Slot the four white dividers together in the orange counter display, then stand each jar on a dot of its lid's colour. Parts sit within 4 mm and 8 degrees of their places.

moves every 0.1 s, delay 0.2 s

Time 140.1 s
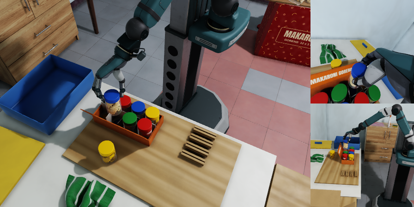C552 R462664386506590458403496476047t515515624i521577625m504577626e542572468

R500499500500500500500
hold
R500502500501498501500
R499507500502497502500
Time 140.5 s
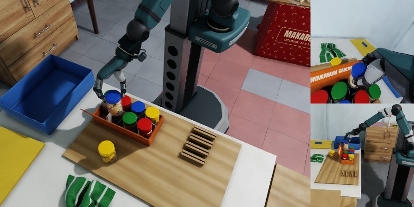C552 R463666387507591458403496477047t515515624i521577625m504577626e541572468

R499515500502498501500
R500522500501499501500
R500525500
R500524500
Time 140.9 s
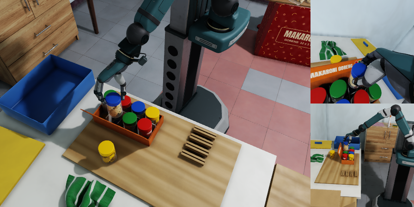C552 R463671387506592461404495474047t515515624i521577625m504577626e540574466

R500525501
R500524501
R500522500
R501520500
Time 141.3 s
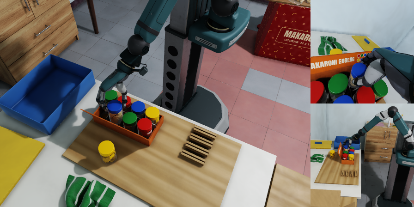C552 R463682387506592461404495473047t515515624i521577625m504577626e536578463

R500514500
R500510500
hold
hold
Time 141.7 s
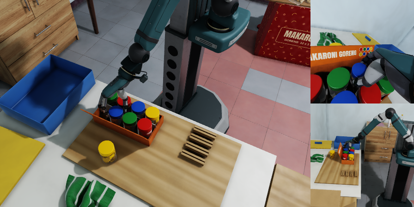C552 R463690387506592461404495473047t515515624i521577625m504577626e533581460

hold
Rt500515498i500490499m500494499
Rt500505500i500496500m500498500
Rt500499500i500501500m500501500
Rt500497500i500503500m500503500
Rt500495500i500505500m500505500
R500501500t500493500i499507500m500508500
Rt500496500i499505500m500505500
